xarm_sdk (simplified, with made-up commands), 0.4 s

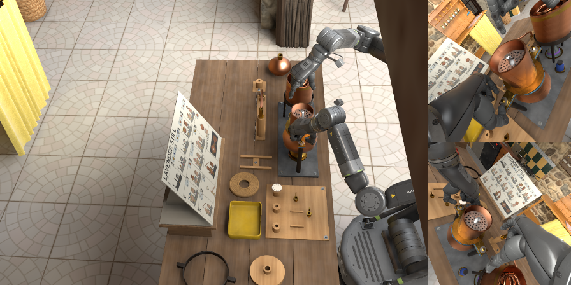R 448 -303 285, 0 0 -100, 94 34 0, 60, tips 15 -4 125, 15 98 126, 7 43 74, -10 41 66, -21 39 60. L 478 -130 201, 0 0 -100, -77 64 0, 16, tips 17 -25 107, 17 -69 107, 7 -43 74, -10 -40 66, -22 -40 59. Base. Camera 830 1100 1636, -1 -66 -75, -99 8 -5
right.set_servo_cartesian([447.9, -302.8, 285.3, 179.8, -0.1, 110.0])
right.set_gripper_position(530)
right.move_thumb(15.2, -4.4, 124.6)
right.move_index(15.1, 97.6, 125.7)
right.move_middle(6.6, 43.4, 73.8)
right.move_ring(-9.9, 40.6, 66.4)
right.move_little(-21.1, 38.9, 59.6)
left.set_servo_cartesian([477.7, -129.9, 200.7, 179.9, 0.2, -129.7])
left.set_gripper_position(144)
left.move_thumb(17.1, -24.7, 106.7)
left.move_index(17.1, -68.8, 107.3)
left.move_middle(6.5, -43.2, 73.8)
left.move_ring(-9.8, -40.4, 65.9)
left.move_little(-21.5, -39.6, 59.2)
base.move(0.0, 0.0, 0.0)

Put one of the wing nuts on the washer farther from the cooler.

right.set_servo_cartesian([447.9, -302.8, 285.3, 179.8, -0.1, 109.9])
right.set_gripper_position(388)
right.move_thumb(15.4, 4.1, 124.3)
right.move_index(15.1, 79.0, 125.3)
right.move_middle(6.6, 43.6, 73.5)
right.move_ring(-9.9, 40.8, 65.9)
right.move_little(-20.9, 38.9, 59.6)
left.set_servo_cartesian([477.9, -72.6, 208.0, 180.4, 0.4, -117.7])
left.set_gripper_position(148)
left.move_thumb(16.3, -24.1, 107.1)
left.move_index(17.0, -68.9, 107.3)
left.move_middle(6.5, -43.8, 73.4)
left.move_ring(-9.8, -40.4, 65.3)
left.move_little(-21.3, -39.6, 58.8)
